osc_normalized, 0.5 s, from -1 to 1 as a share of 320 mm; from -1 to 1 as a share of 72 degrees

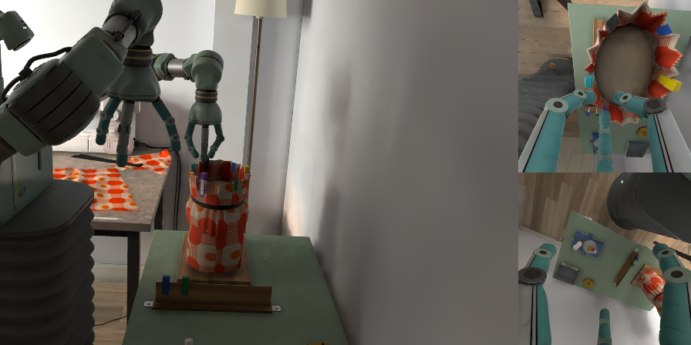R 356 -140 477, 0 0 -100, 0 100 0, 142, tips 0 -82 147, 71 41 147, -71 41 147. L 435 362 332, 0 1 -100, 79 61 1, 28, tips 0 22 147, 19 -11 147, -19 -11 147. Base. Camera 581 -1113 751, 1 95 -30, 100 2 8

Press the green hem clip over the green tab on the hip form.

[0.001, -0.002, 0.000, 0.000, 0.000, 0.000, -1.00, 0.000, 0.000, 0.000, 0.000, 0.000, 0.000, 0.000, 0.000, 0.000, 0.000, -0.435, -0.070, 0.000, 0.000, -0.176, 0.60, 0.000, 0.000, 0.000, 0.000, 0.000, 0.000, 0.000, 0.000, 0.000, 0.000, 0.000, 0.000]
